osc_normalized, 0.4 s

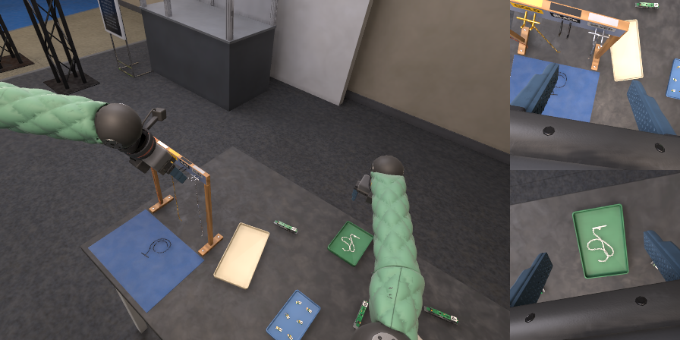R 1135 -211 198, 26 0 -97, 0 -100 0, 106. L 676 236 421, 47 -3 -88, -6 -100 0, 79. Camera 328 -248 962, 62 40 -68, 59 -80 7

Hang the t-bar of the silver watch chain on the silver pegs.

[-0.001, 0.000, 0.001, 0.000, 0.000, 0.000, -0.92, -0.254, 0.017, 0.189, 0.000, 0.000, 0.000, -0.45]
